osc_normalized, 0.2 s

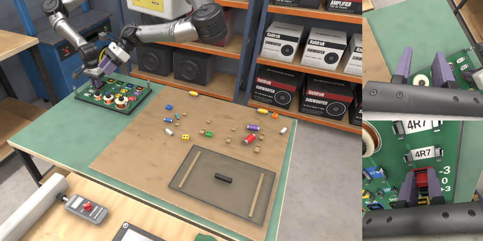R 415 -85 42, 0 0 -100, 21 -98 0, 19. L 498 137 242, 74 -28 -61, -36 -93 0, 35. Base. Camera 1029 918 744, -60 -46 -66, -60 80 0

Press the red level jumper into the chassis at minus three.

[0.000, 0.000, 0.000, 0.000, 0.000, 0.000, 1.00, 0.035, 0.052, 0.107, -0.001, 0.001, 0.417, 0.26, 0.000, 0.000, 0.000]
